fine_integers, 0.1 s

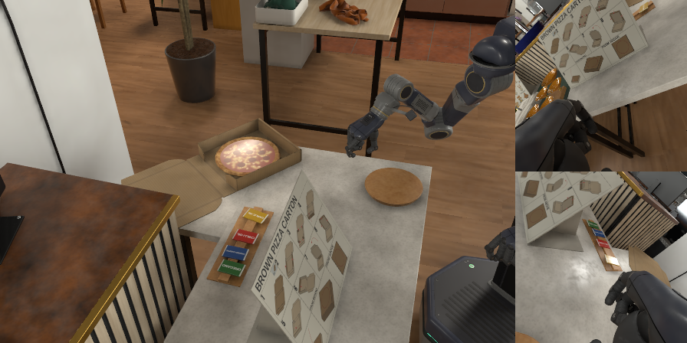R 406 -362 145, 11 0 -99, 99 -7 11, 30, tips 16 16 107, 16 78 107, 6 44 75, -10 40 66, -21 39 60. L 403 171 147, 10 0 -99, -88 47 -9, 30, tips 16 -16 107, 16 -78 107, 6 -44 74, -10 -40 66, -21 -39 59. Base. Camera 1316 602 1121, -38 -69 -62, -85 52 -5
40564,-36215,14502,22424,20890,1294,2961,1580,1629,10677,1597,7774,10713,630,4406,7476,-992,4001,6585,-2131,3904,5979,40308,17065,14690,-15694,26164,-743,2964,1598,-1617,10704,1592,-7791,10739,621,-4372,7401,-988,-4037,6598,-2145,-3911,5932,0,0,0

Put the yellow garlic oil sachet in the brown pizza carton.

40687,-36170,14465,22430,20899,1264,2967,1614,1611,10632,1564,7740,10715,631,4415,7476,-997,4012,6642,-2105,3907,5992,40431,17106,14631,-15700,26181,-726,2922,1619,-1588,10674,1584,-7728,10781,622,-4372,7410,-981,-4010,6558,-2121,-3911,5939,4034,282,-277
